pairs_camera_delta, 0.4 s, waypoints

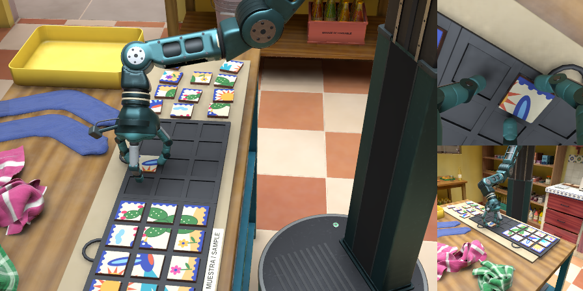R -170 43 1268, 3 79 61, 11 -61 78, 65, tips 0 -40 153, 35 20 152, -35 20 153. Base. Camera 879, -3 -77 -64

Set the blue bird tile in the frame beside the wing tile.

position x=-2 y=-28 z=-3 rotation rx=+2.2 ry=+4.0 rz=+3.3 grip=+7 thumb thumb_x=+0 thumb_y=-4 thumb_z=+0 index index_x=+3 index_y=+2 index_z=+0 middle middle_x=-3 middle_y=+2 middle_z=+0 | base forward=+0 left=+0 turn_left=+0.0
